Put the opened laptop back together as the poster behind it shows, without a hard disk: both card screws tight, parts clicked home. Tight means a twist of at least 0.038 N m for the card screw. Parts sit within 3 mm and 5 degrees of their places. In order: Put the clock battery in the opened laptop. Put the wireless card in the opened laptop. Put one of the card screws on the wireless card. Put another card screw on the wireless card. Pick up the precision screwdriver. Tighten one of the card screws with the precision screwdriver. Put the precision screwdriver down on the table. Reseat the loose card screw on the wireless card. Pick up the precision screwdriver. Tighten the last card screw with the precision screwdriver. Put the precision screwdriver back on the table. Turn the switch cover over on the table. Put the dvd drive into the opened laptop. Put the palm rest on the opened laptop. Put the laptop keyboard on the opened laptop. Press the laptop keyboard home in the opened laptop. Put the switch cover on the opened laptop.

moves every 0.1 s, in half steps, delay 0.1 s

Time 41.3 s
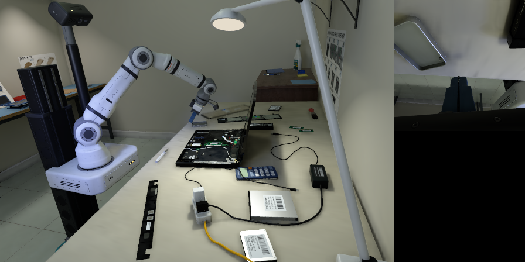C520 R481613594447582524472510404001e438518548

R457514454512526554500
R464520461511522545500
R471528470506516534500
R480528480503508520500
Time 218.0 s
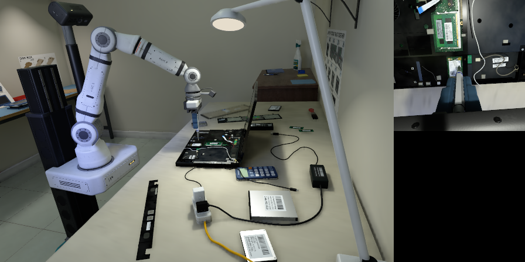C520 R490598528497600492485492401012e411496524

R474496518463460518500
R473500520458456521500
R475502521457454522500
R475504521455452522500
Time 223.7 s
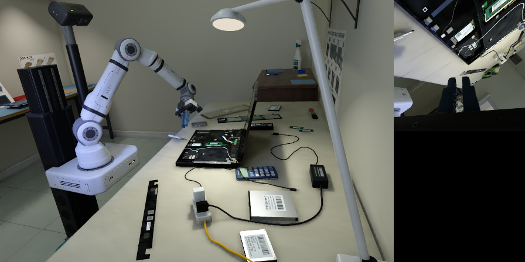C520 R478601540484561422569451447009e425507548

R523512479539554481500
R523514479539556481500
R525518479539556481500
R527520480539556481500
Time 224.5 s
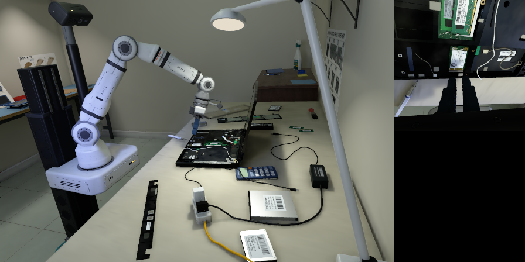C520 R489610531470595492491489401009e429506525

R518540487516522491500
R509530493
R503518497
R500508500500500500500
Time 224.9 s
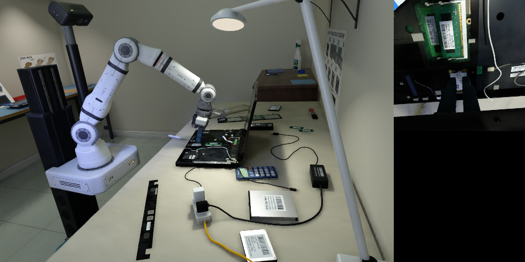C520 R493617529475597506478500403009e431507522

hold
hold
hold
R500504500
R500508500500502500500
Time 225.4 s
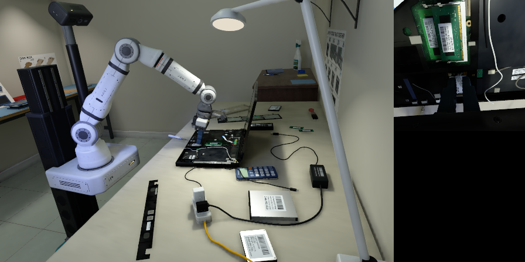C520 R493618529475597506478500403009e432508522

R500510500
R500508500
R500506500
R500506500
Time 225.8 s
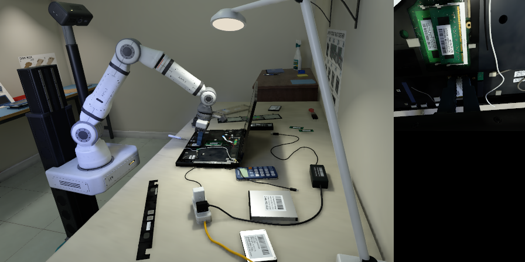C520 R493620529475597506477500403009e433509522

hold
hold
R500502500502500501500
R500500500505500504500
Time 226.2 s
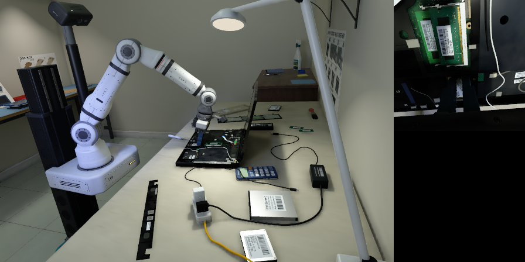C520 R493620529475597506477500403009e433509522

R498498499506500507500
R498498499508500507500
R500500500508500507500
R500502500507500505500
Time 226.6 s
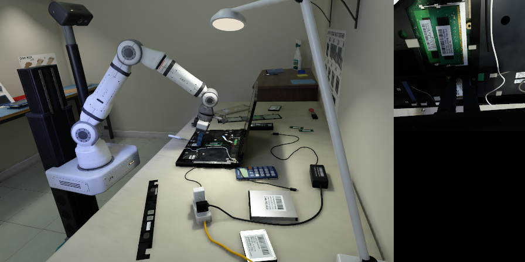C520 R492620529471595510477503403009e434510521

R500502500505500504500
R500504500
hold
hold
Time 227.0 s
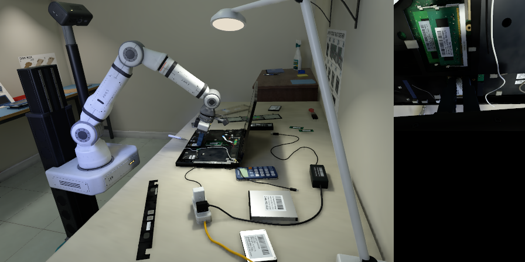C520 R493620528468594514476506403009e436511520

hold
R500502500
R500502500500500500497
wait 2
R499502502500500500503
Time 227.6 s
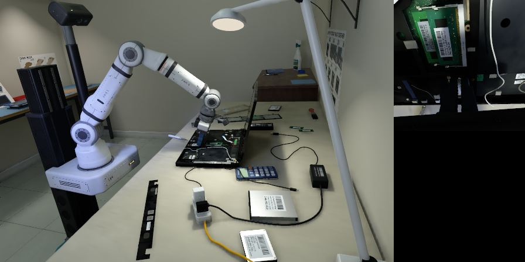C520 R493620528468594514476506403005e436511520

hold
hold
hold
hold
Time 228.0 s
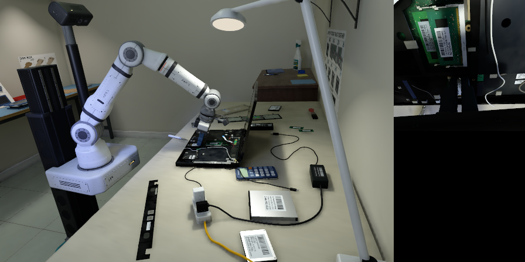C520 R493620528468594514476506403005e436511520

R499500502
R499498502
R500496500
R500496500
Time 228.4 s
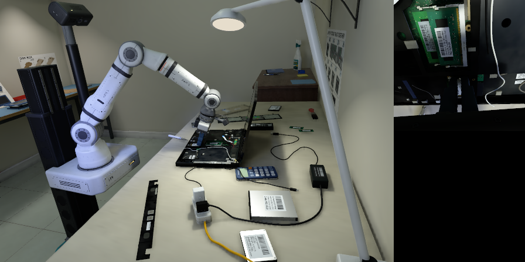C520 R493620528468594514476506403005e436511520

R500494500
hold
hold
hold
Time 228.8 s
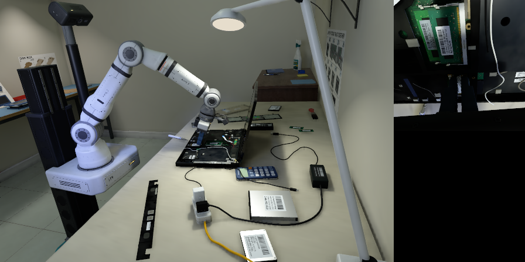C520 R493619528468594514476506403005e436511520

R500498500
R500496500
R497494501
R496496500
R491498501
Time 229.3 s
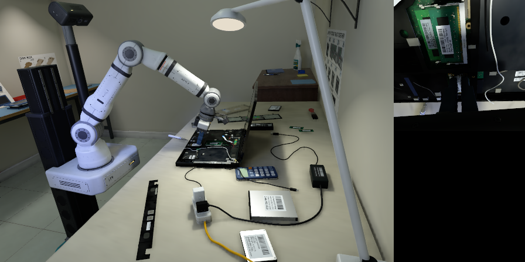C520 R492618528468594514476506403005e435510520

R490500503
R490500503
R493500502
R496500500
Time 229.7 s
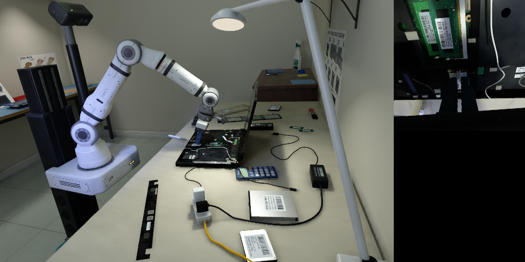C520 R490618529468594514476506403005e434509520

hold
hold
hold
R500496500
R500486500e499486502
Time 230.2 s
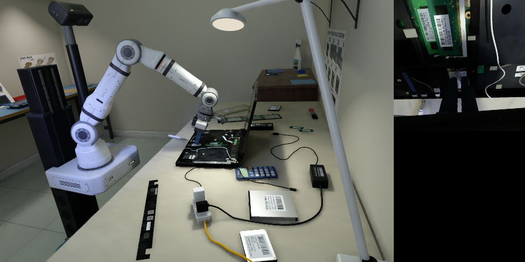C520 R490618529468594514476506403005e434509520

R500472500e500470500
R500458500e500458500
R500450500e496454500
R500446500e494454500
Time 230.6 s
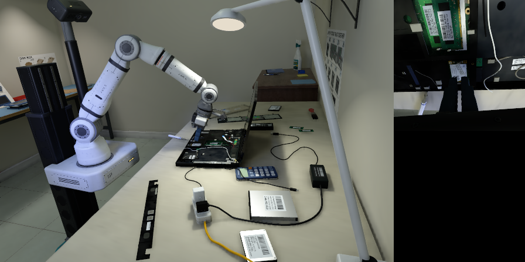C520 R490613529468594514476506403005e433504520

R500452500e496456500
R500458500e500458500
R500460500e500458500
R500460500e500458500
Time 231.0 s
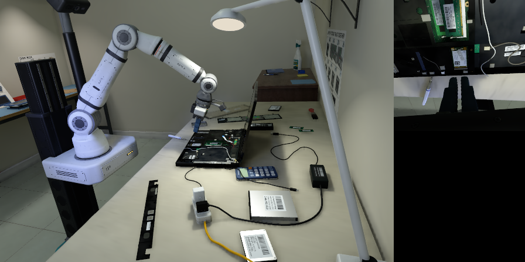C520 R490602529468594514476506403005e433494520

R500458500e500458500
R500458500e500458500
R500458500e500458500
R500460500e500458500
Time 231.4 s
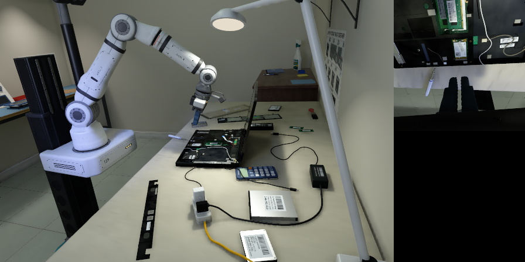C520 R490593529468594514476506403005e433485520

R500464500e502460501
R498476499e504466501
hold
R500498500
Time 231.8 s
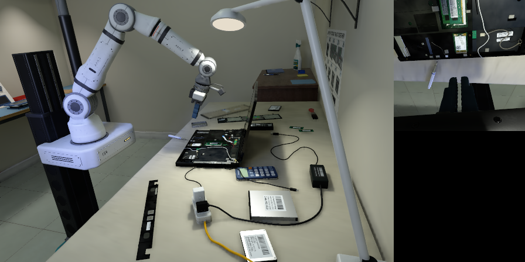C520 R490586529468594514476506403005e433477520

hold
hold
hold
R498502499495494502506
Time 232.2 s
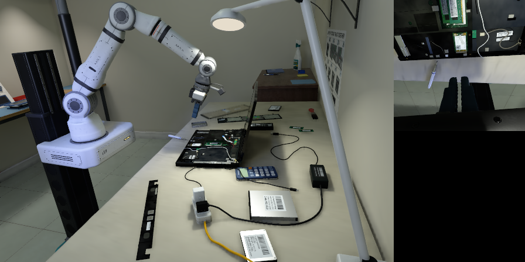C520 R490586529468594514476506403005e434477520

R497506497487486506500
R496510494477474510500
R493514489468464516500
R494514487464456521500
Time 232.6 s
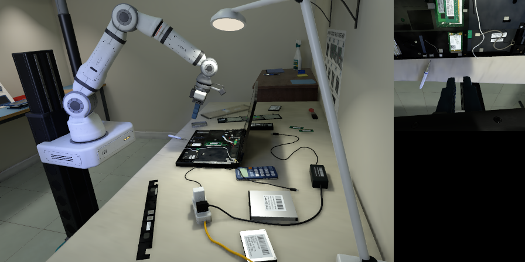C520 R490587528463593502486497401011e436479523

R494512487462452522500
R497510486460448521500
R499510487460446521500
R500510487462444522500
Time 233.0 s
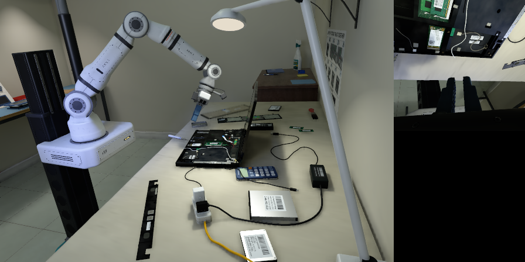C520 R489590525456582463523470407011e442486533

R502510488464442523500
R502510490466442521500
R504510491469442520500
R507508494471442519500
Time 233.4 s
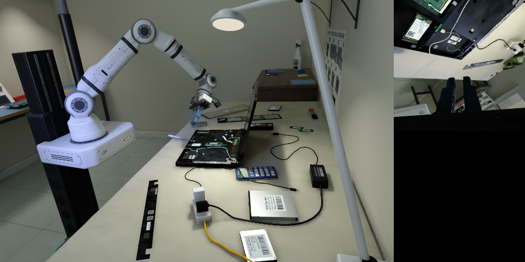C520 R489592523468560427563456436011e445492544

R508510495471442519500
R508512497473442520500
R510512497476440519500
R511512500480440518500
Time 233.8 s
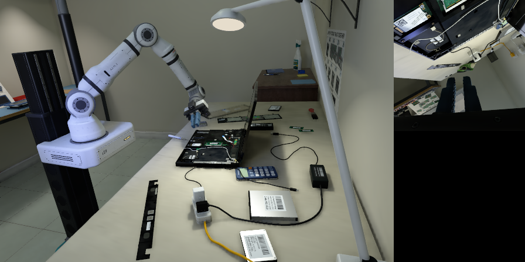C520 R491595521501538407590460485011e444495554

R510514502480440518500
R509518504482438519500
R511520506484436520500
R511520506486436520500
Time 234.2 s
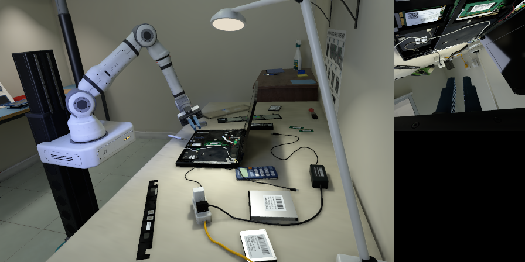C520 R493598522534528410592472526011e442495557

R511522506488436519500
R509526510491436518500
R508530512493436519500
R508534514495436519500
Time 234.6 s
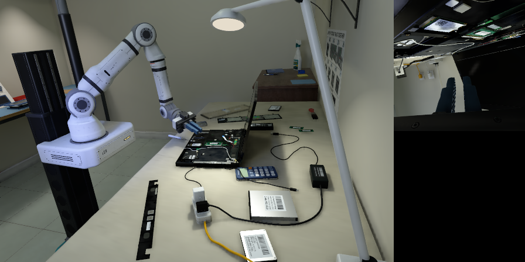C520 R495603523568528432572489568011e443494556

R504536512497438520500
R502538511498446516500
R501538509500456513500
R502534507501470509500
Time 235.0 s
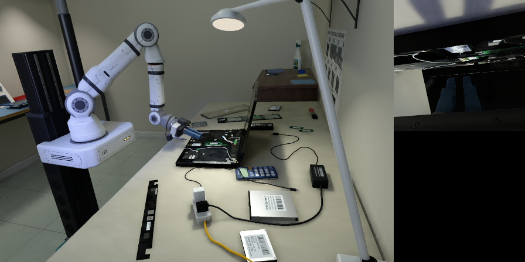C520 R496610526586538466537499593011e447495546

R500522504500484504500
R499512502501492503500
R500504500
hold
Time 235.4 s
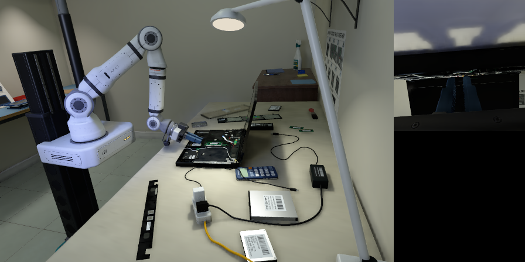C520 R496616527588542479523500597011e452499541

hold
hold
hold
R502500501500498500496
R502502501500494500500
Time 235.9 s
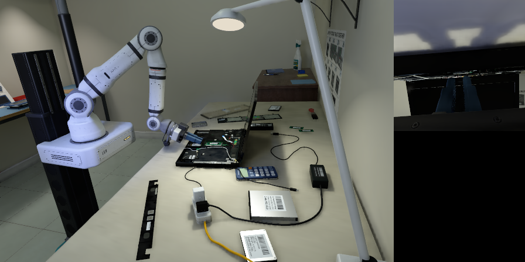C520 R496616527588542480523500597011e452499540

R502506501500492500500
R501506503500490500500
R501504503
hold
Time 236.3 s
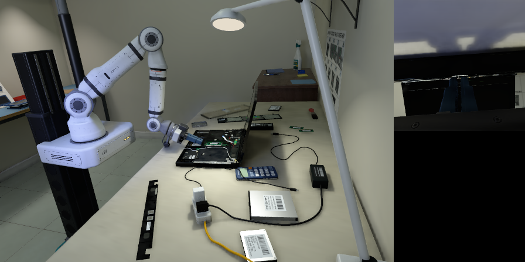C520 R497617527589542485517500599005e453500538

R502500501
hold
hold
hold
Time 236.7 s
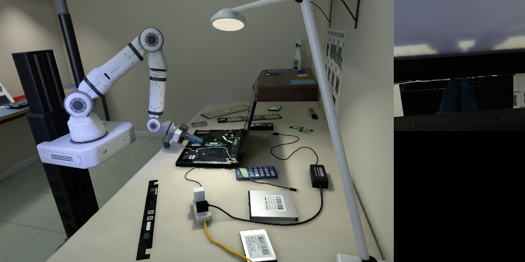C520 R497617528589542485516500599005e453500538

R498500499500496500500
R498500499500494500500
R499502497500496500500
R498504499500496500500
R500504500
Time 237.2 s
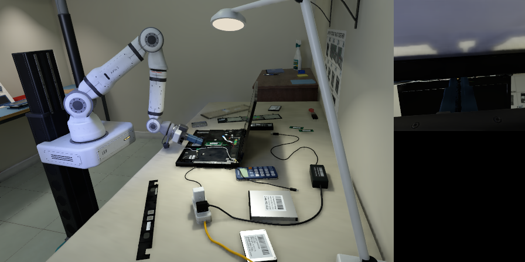C520 R497617527590542488513500599005e454501535

R500504500
R500504500
R500504500
hold
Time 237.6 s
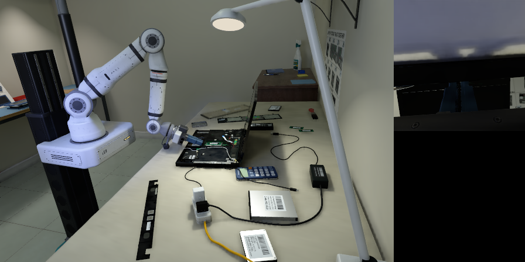C520 R496618527590542489512500599005e455501535

hold
hold
hold
R500500500
hold
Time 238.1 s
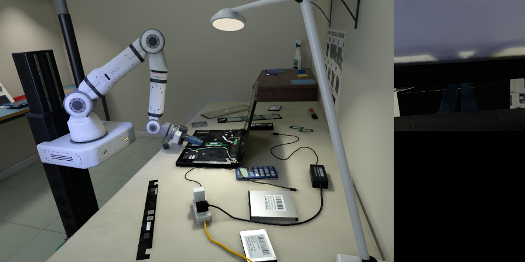C520 R496618527590542489513500599005e455502535

R502498501
hold
R502500501
hold
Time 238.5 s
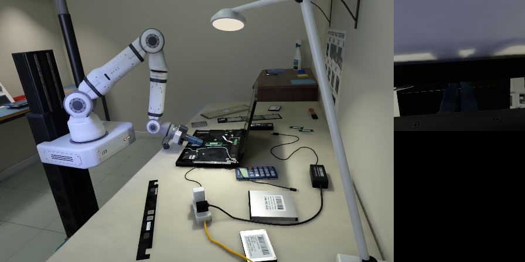C520 R497618527590542489513500599005e454501535

hold
R500502500500500500497
hold
hold
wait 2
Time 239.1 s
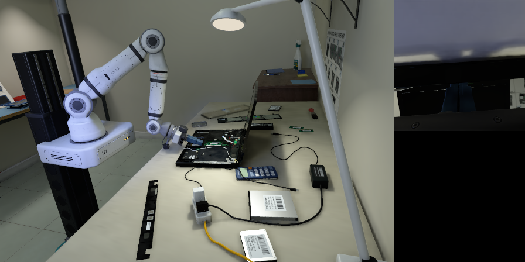C520 R496618527590542489513500599000e455502536

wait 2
R500500500
R500498500
hold
R498496499
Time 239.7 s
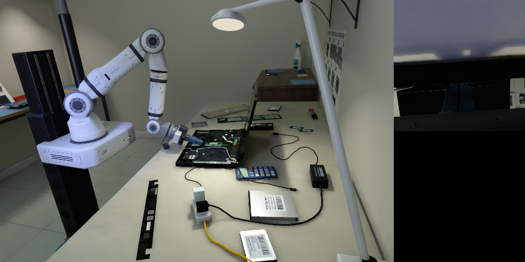C520 R497618527590542489513500599000e454501535

R497494501
R497492501
R495494502
R489496502
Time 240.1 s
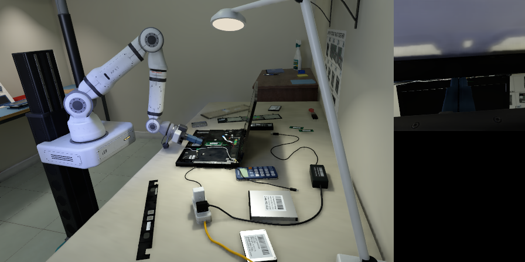C520 R496617528590542489513500599000e454500536

R484498503
R481500504
R481500504
R483500504
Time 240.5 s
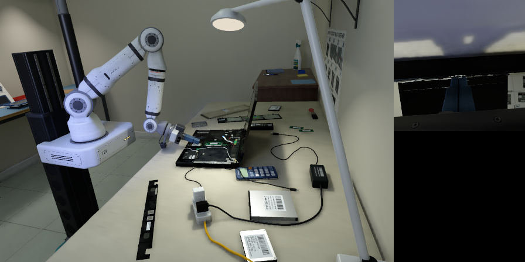C520 R492617528590542489513500599000e453500537

R486500503
hold
hold
hold
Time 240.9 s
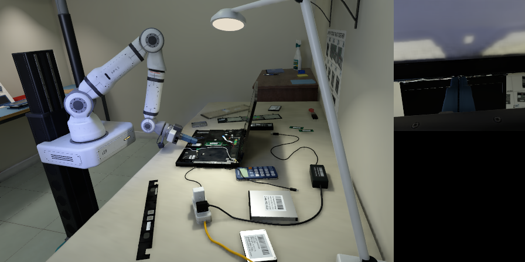C520 R490617529590542489513500599000e453501539

R493500502
R486500503
R483500504
R486500503
hold
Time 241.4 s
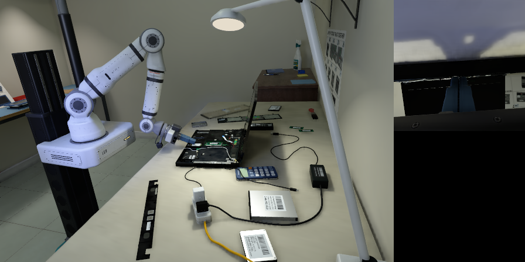C520 R488617529590542489513500599000e453501540

hold
R500500500
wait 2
R500496500499504504500
R498490499501508509500
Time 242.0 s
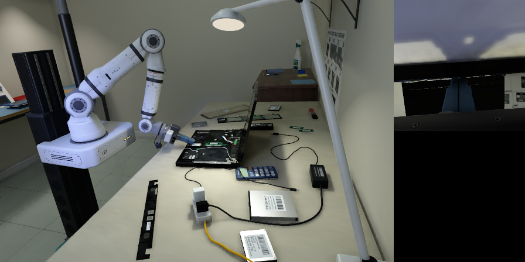C520 R487617530590542488513500599000e453501541

R492486503503516514500
R485484505501522520500
R475486510502526522500
R468488511502526524500
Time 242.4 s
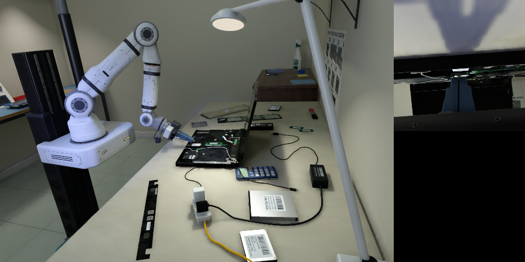C520 R486615530584551480523501597000e446492544

R467490513502528522500
R469492514506528519500
R476494519510530514500
R483496521514530509500
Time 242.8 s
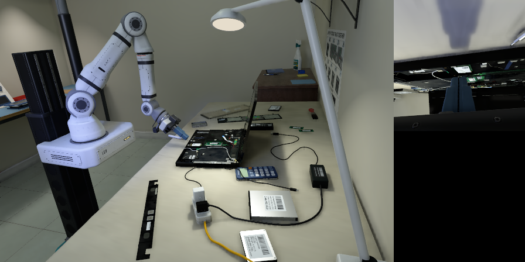C520 R479612533569563466542503591000e433482550

R488498525516532504500
R491498524516532502500
R491498524517532500500
R491500524517532500500
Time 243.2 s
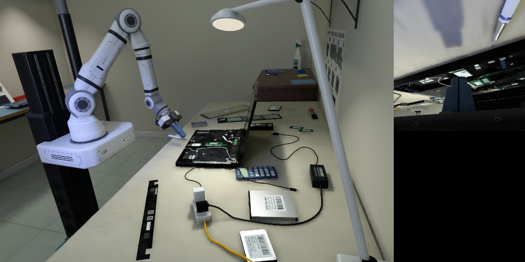C520 R476612538558570458562496579000e428479553

R493500525517532500500
R493498525517532500500
R490498526517532500500
R492500527517532500500
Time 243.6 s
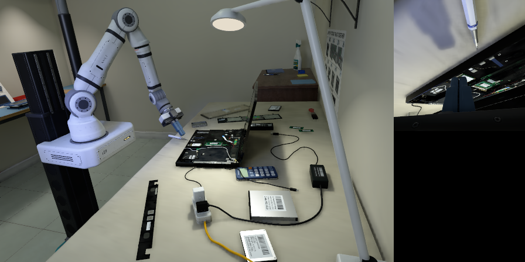C520 R474612543547576455578487561000e425478555

R492500527516532502500
R492500527516534502500
R491498529517532500500
R491500529515532499500
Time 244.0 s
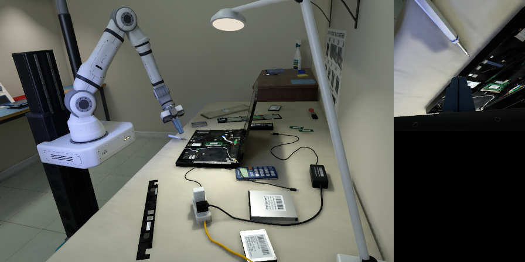C520 R472612549536581454591481538000e423477556

R493502529512534502500
R494506534511534506500
R493510540509532510500
R495512543507532511500
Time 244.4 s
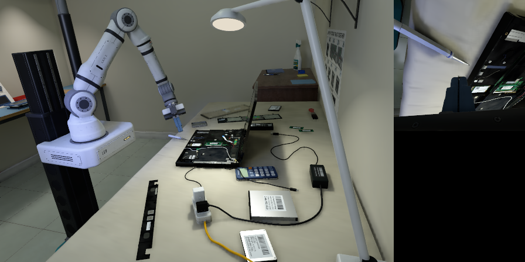C520 R471612556524586455597480512000e424478557

R496514545505534510500
R496514545505534510500
R494512545507534511500
R494512545506534513500
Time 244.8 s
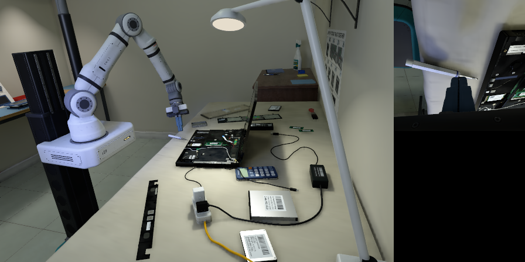C520 R470615565506589455598487487000e428484562

R494512545506532513500
R496514545505530510500
R497518537503526508500
R496522526504520506500
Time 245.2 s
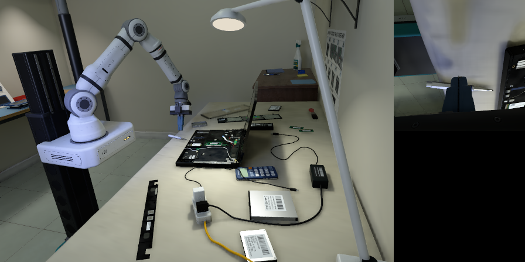C520 R468617575488591459593496463000e432490565

R498522512503512503500
R500518504
R500514500
R500510500
